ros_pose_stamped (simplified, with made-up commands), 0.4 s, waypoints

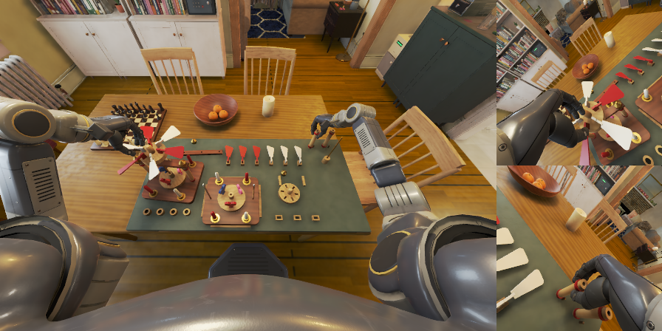R 646 -325 119, 0 0 -100, 94 33 0, 12, tips 15 33 125, 24 60 126, 6 60 125, -10 40 65, -21 39 59. L 412 340 317, 0 0 -100, -99 17 0, 23, tips 15 -27 125, 24 -66 125, 6 -66 125, -10 -40 66, -21 -39 59. Base. Head 0 58. Camera 102 0 711, 53 0 -85, 0 -100 0
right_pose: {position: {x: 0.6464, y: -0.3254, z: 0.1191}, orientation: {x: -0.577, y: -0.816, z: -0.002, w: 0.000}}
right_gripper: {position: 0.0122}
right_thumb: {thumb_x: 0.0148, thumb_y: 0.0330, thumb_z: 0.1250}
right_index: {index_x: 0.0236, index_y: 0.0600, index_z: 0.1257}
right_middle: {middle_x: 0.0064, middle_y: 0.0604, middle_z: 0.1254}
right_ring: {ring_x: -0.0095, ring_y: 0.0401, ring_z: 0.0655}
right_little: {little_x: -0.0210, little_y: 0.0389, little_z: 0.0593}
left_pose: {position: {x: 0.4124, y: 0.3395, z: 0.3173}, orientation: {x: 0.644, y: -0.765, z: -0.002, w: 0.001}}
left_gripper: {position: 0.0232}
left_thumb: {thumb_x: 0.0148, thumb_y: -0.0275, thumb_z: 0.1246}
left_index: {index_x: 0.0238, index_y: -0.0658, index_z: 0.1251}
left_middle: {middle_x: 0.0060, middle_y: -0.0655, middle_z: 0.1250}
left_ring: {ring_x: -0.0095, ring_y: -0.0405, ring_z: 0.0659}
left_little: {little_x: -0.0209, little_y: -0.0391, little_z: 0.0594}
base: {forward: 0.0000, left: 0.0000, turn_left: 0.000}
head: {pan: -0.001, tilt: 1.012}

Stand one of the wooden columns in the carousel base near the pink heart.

right_pose: {position: {x: 0.6465, y: -0.3254, z: 0.1242}, orientation: {x: -0.577, y: -0.816, z: -0.002, w: 0.000}}
right_gripper: {position: 0.0000}
right_thumb: {thumb_x: 0.0165, thumb_y: 0.0465, thumb_z: 0.1212}
right_index: {index_x: 0.0226, index_y: 0.0540, index_z: 0.1237}
right_middle: {middle_x: 0.0064, middle_y: 0.0534, middle_z: 0.1234}
right_ring: {ring_x: -0.0095, ring_y: 0.0400, ring_z: 0.0602}
right_little: {little_x: -0.0199, little_y: 0.0400, little_z: 0.0540}
left_pose: {position: {x: 0.4123, y: 0.3393, z: 0.3174}, orientation: {x: 0.644, y: -0.765, z: -0.002, w: 0.001}}
left_gripper: {position: 0.0235}
left_thumb: {thumb_x: 0.0149, thumb_y: -0.0273, thumb_z: 0.1245}
left_index: {index_x: 0.0238, index_y: -0.0657, index_z: 0.1250}
left_middle: {middle_x: 0.0060, middle_y: -0.0654, middle_z: 0.1250}
left_ring: {ring_x: -0.0096, ring_y: -0.0405, ring_z: 0.0656}
left_little: {little_x: -0.0207, little_y: -0.0391, little_z: 0.0595}
